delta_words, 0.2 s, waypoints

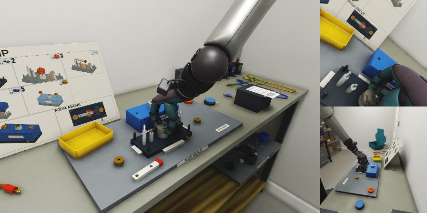R 24 309 489, 0 100 0, -65 0 76, 30, tips 15 23 124, 24 68 125, 6 67 125, -10 42 57, -21 41 52. Camera 369, 2 45 90, 100 -5 0

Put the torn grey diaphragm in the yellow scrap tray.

R left 3 up 22 near 1 cw 3 close 5t500504499i500499500m500499500r500499503l501499502
